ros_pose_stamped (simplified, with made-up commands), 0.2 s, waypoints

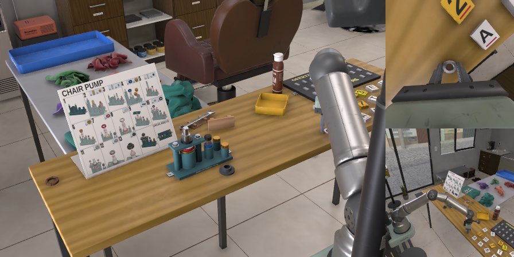R 551 -400 13, 0 0 -100, -70 -71 0, 35. Base. Camera -428 675 861, 76 -41 -51, -50 -86 -6
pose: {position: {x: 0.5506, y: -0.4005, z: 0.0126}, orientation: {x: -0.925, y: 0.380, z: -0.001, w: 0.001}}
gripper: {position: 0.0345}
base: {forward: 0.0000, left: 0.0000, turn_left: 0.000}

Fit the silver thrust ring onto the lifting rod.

pose: {position: {x: 0.5515, y: -0.3956, z: 0.0235}, orientation: {x: -0.923, y: 0.384, z: -0.001, w: 0.001}}
gripper: {position: 0.0245}
base: {forward: 0.0000, left: -0.0002, turn_left: 0.000}
